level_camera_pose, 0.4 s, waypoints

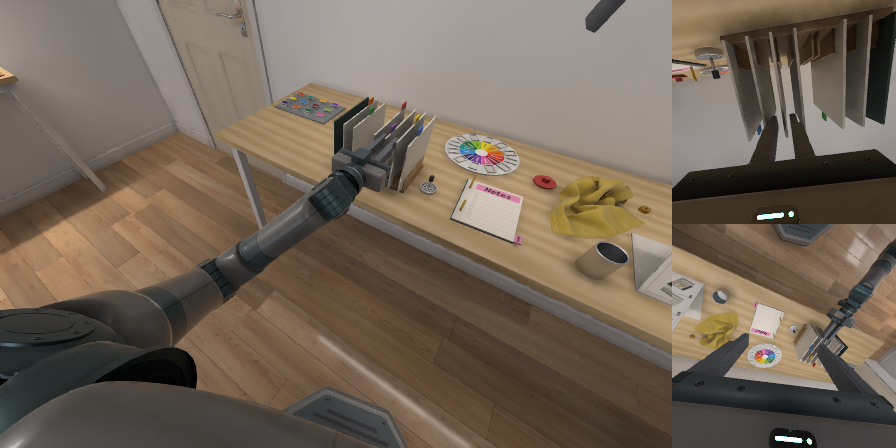R 349 75 331, -9 94 32, -94 -18 29, 128. L 134 366 596, 57 0 82, -82 0 57, 22. Base. Head 19 49. Camera 510, 0 76 65, 100 0 0
R587519333491594532406482529128 L534591399557500582418500557022 B500500500 E500500

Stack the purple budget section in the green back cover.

L534591399557500582418500557000
